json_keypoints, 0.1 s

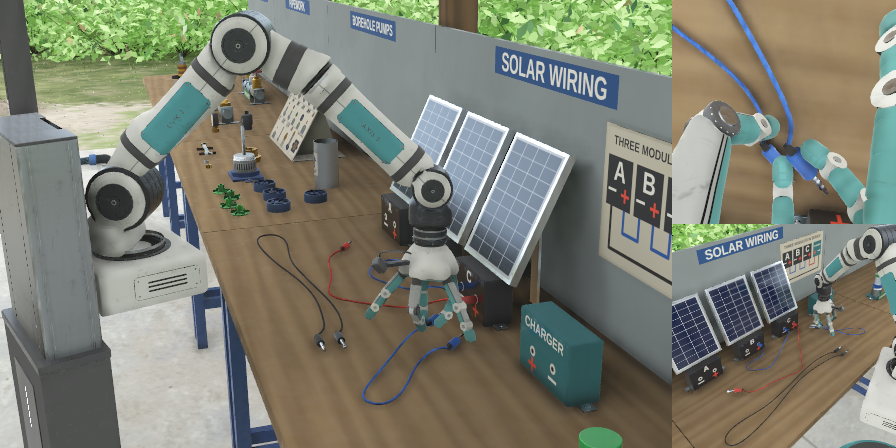R 485 -343 55, -6 -3 -100, 89 44 -7, 28, tips 0 -20 144, 101 -32 139, 14 18 146, -14 18 146, -99 -32 140. Base. Camera -402 -1512 719, 49 82 -31, 85 -52 -3
{"arm": {"points": [493.0, -339.3, 174.6, 464.0, -353.8, 56.6, 506.6, -332.8, 53.2], "thumb": [0.0, -19.7, 144.3], "index": [100.5, -32.5, 139.4], "middle": [13.9, 17.7, 145.6], "ring": [-14.5, 18.0, 145.5], "little": [-99.4, -32.4, 139.8]}, "base": [0.0, 0.0, 0.000]}

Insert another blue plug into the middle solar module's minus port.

{"arm": {"points": [492.7, -339.3, 184.7, 464.1, -353.4, 66.7, 505.6, -333.0, 63.3], "thumb": [0.0, -19.9, 144.4], "index": [100.5, -32.5, 138.4], "middle": [12.0, 17.3, 145.1], "ring": [-13.1, 18.4, 144.5], "little": [-98.4, -32.4, 139.8]}}
